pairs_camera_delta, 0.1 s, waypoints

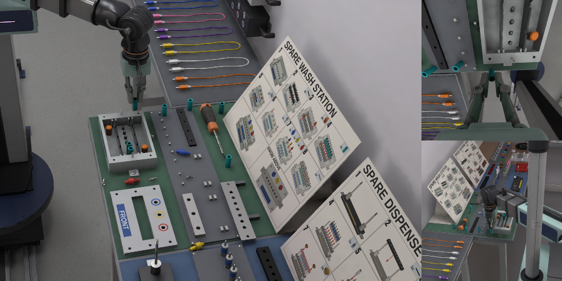R -204 -119 1723, -9 74 66, -96 11 -25, 13. Base. Camera 1137, 9 -74 -66

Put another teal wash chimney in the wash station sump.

position x=+0 y=+25 z=-80 rotation rx=+0.1 ry=-0.7 rz=-0.5 grip=-4 | base forward=+1 left=+0 turn_left=+0.0
